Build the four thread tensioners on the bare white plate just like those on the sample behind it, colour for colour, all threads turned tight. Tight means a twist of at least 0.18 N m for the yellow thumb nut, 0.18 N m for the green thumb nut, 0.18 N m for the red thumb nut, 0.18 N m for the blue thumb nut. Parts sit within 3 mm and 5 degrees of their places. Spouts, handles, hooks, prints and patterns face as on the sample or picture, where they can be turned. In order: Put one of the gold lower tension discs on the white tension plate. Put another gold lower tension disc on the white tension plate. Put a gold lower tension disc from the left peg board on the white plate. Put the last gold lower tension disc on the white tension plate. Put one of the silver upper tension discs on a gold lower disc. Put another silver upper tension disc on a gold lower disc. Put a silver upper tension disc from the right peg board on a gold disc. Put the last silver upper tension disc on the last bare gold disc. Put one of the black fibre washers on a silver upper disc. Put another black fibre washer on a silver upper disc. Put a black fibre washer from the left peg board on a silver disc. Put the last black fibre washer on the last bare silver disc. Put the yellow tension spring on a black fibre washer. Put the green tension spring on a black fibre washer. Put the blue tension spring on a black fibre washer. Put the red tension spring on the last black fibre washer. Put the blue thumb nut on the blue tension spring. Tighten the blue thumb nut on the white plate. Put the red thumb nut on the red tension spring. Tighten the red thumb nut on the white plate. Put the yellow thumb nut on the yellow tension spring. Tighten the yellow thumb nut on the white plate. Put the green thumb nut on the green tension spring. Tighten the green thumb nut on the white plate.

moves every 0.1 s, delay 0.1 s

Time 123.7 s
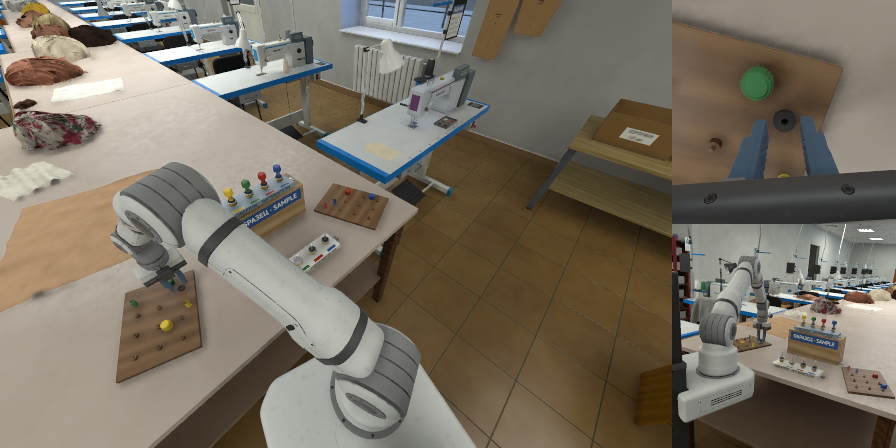C547 R378675351500600500571500570028e443559316

hold
R500505500
R500509500
R501510500
R501507500
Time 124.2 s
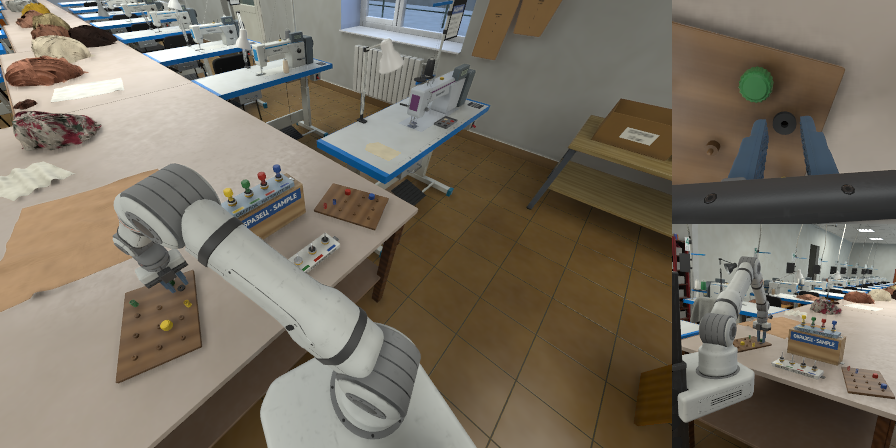C547 R378677351500600500571500570028e442560316

R500504500
hold
R500501500
R500500500500500500481
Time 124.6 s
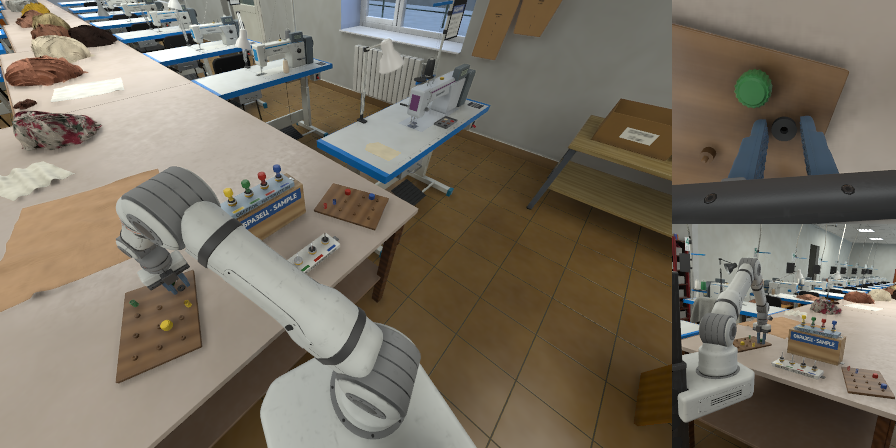C547 R378679351500600500571500570028e442561317

hold
hold
hold
hold
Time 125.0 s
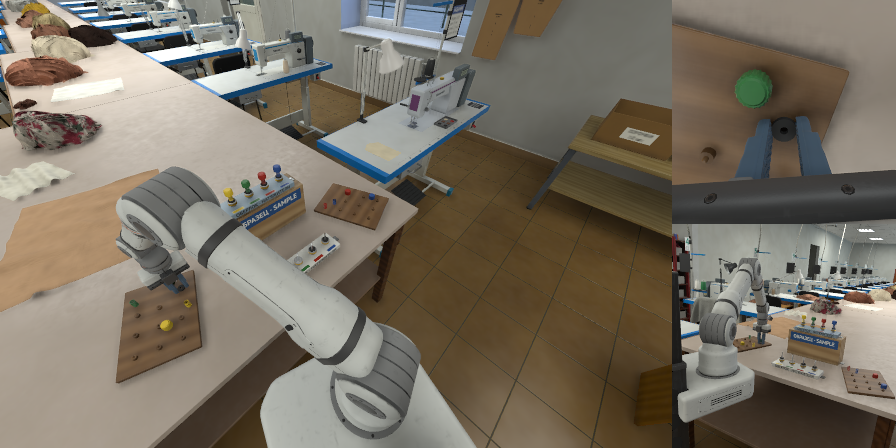C547 R378679351500600500571500570020e442561317

hold
R500493500
R502485500
R510478502
R520474505
